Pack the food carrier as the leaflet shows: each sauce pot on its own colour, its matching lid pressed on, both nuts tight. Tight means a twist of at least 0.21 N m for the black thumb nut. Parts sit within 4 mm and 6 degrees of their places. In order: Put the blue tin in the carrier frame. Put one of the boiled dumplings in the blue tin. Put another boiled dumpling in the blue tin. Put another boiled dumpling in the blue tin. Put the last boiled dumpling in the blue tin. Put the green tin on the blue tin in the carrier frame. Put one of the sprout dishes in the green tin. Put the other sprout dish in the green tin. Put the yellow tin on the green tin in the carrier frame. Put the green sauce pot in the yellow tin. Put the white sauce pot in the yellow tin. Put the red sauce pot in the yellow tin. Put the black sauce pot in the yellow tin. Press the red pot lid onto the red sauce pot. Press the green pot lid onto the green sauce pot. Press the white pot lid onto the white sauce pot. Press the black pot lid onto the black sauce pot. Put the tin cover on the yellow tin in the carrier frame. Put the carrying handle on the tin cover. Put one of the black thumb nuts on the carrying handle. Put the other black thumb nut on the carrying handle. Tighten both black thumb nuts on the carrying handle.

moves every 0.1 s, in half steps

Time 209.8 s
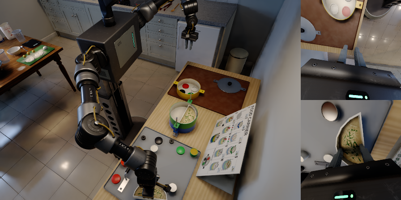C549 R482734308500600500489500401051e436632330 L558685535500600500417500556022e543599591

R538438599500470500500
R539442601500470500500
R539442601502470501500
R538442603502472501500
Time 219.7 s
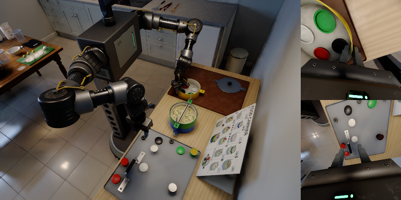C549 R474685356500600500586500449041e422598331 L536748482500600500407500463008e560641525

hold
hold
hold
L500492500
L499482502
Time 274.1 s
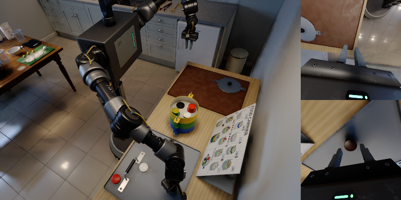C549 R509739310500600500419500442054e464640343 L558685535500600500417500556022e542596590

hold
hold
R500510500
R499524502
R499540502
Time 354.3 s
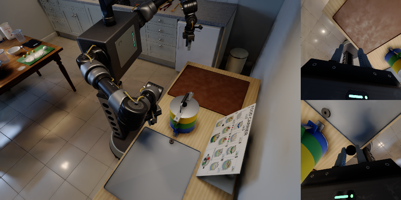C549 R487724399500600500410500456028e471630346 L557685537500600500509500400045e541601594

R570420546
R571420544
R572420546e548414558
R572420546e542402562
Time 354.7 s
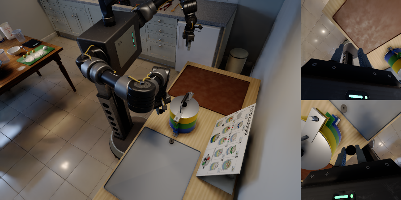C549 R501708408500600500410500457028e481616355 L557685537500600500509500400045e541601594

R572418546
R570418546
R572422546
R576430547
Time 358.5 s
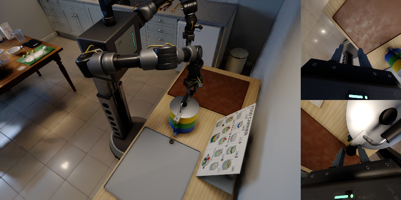C549 R550706440500600500410500456039e506611405 L557685537500600500509500400045e541601594

R499460498
R501434498
R497414495500502500500e485436495
R491408487500506500500e479432487
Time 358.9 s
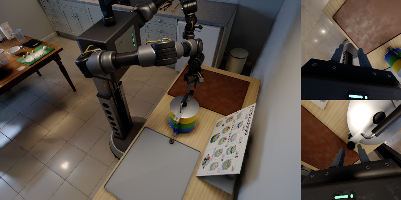C549 R550695440501600500410500457039e505603404 L557685537500600500509500400045e541601594

R479420467500514500500e473442463
R465448442501524502500e471464435
R454476422501534502500e467482413
R449494410500538500500e464494404
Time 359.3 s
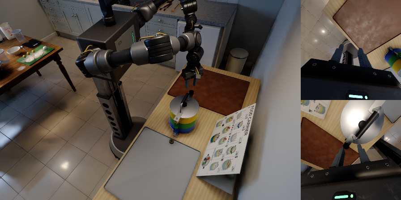C549 R544683430500600500404500471039e499594393 L557685538500600500509500400045e541601594

R446500409500540500500e458500402
R444500408499540502500e453502405
R445500411499540502500e449498412
R445502411500542500500e444484423
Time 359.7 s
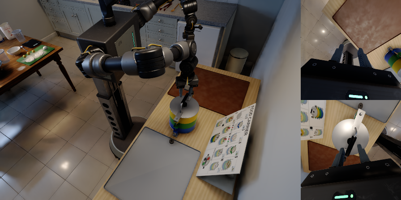C549 R533683412500600500400500498039e490594374 L557685537500600500509500400045e541601594

R445512411500540500500e442490427
R445528411499540502500e444510427
R448550414499538502500e452534430
R454570422499534502500e460548436
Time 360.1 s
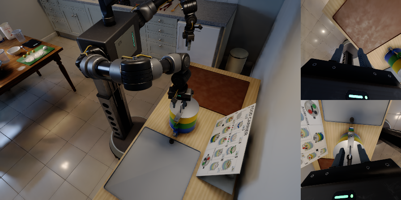C549 R523688394500600500403500526039e479596359 L557685537500600500509500400045e541601594

R461588434500528500500e469568443
R468598447500524500500
R473604457502520501500
R480602463502516499500
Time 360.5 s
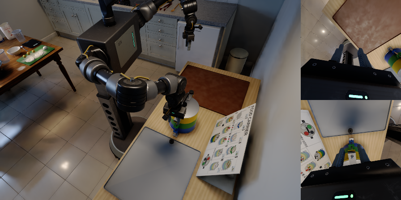C549 R516707383500600500409500542039e474610349 L557685537500600500509500400045e541601594

R481604472506514495500
R488598484511510493500
R493592494515504492500
R500588500517502491500e474566482
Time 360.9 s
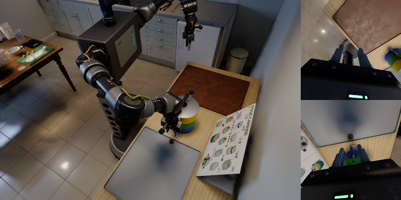C549 R513727379503600507413499548039e469625344 L557685537500600500509500400045e541601594

R503578503515500490500e477556487
R503564505514500489500e480548490
R501546504511500493500
R499530502507500496500
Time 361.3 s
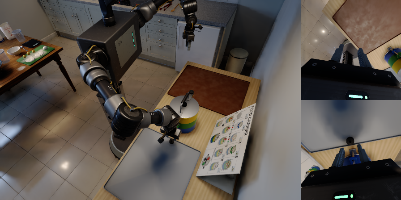C549 R514741380509598516413500549039e465635342 L557685537500600500509500400045e541601594

R502514501
R502504501
R499500502501500498500
hold
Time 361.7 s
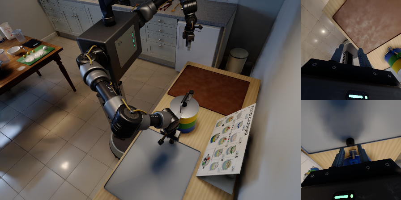C549 R514743380510598518413500549039e465637342 L557685537500600500509500400045e541601594

hold
R500512500
R500524500
R500540500
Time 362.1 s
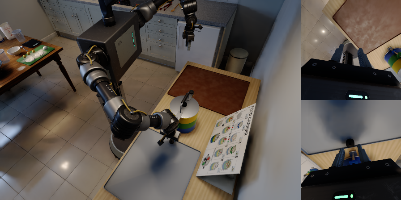C549 R514745380510598518413500549039e465639342 L557685537500600500509500400045e541601594

R502544501
R500538500
R500524500
hold
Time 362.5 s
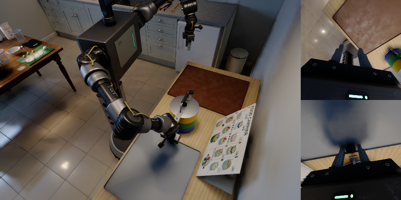C549 R514752380510598518413500549039e466644344 L557685537500600500509500400045e541601594

hold
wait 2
R500500500500500500460
hold
hold
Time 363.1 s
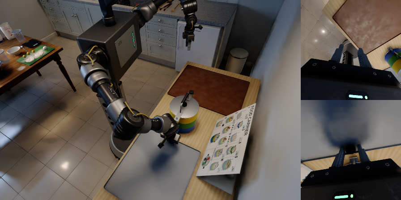C549 R514752380510598518413500549039e466644344 L557685537500600500509500400045e541601594

hold
hold
hold
R500498500
R500488500
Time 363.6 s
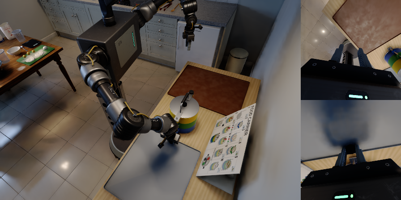C549 R514752380510598518413500549026e466644344 L557685537500600500509500400045e541601594

R500474500
R501448498
R500426500e490444485
R498404499e492430485
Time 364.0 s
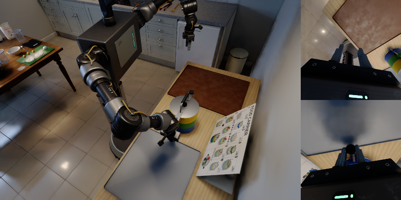C549 R514746380511598518413501549026e464638342 L557685537500600500509500400045e541601594

R499390502
R503382505
R505384510
R509386517
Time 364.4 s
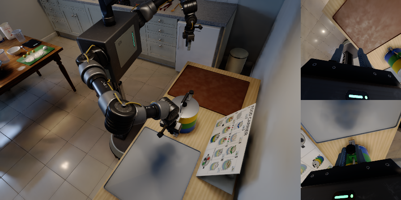C549 R514721381511598518413501549026e461623339 L557685537500600500509500400045e541601594

R514388525e505426510
R518390530
R520394533
R518408530
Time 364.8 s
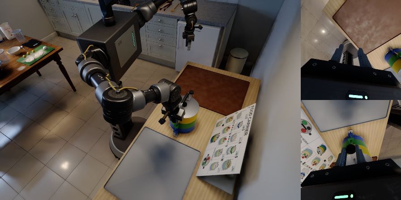C549 R517702385511598518413501549026e462609341 L557685537500600500509500400045e541601594

R517426528
R517460528
R517490528
R513510520
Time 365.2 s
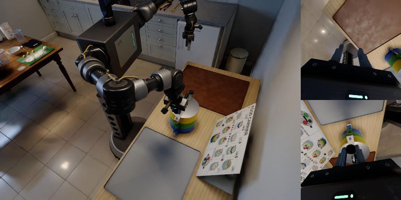C549 R521690392510598518413500549026e466604345 L557685537500600500509500400045e541601594

R508514509
R502510501
hold
hold
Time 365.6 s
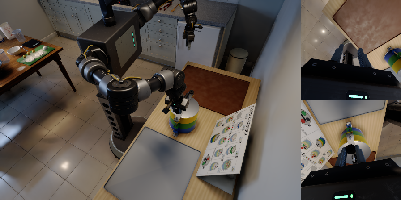C549 R522691393510598518413500549026e467605346 L557685537500600500509500400045e541601594

hold
hold
R500510500e503500503
R500520500
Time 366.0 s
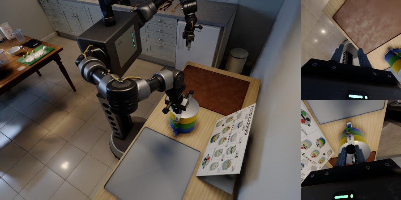C549 R522692393510598518413500549026e467605346 L557685537500600500509500400045e541601594

R498536499
R498546499
R500546500
R500538500
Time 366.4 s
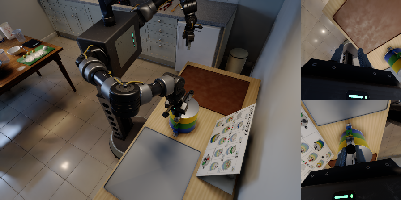C549 R522699393510598518413500549026e469610346 L557685537500600500509500400045e541601594

R500528500
R498524501
R500518500
R500514500
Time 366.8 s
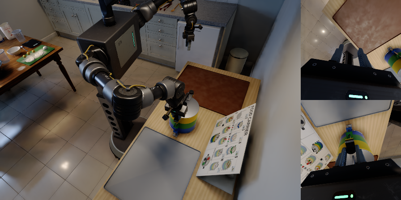C549 R522705393510598518413500549026e470614345 L557685537500600500509500400045e541601594

hold
R500504500
hold
hold
R500504500500500500513 L500500500500500500495
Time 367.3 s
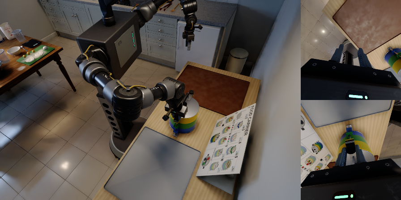C549 R522705393510598518413500549026e470614345 L557685537500600500509500400045e541601594

hold
hold
hold
hold
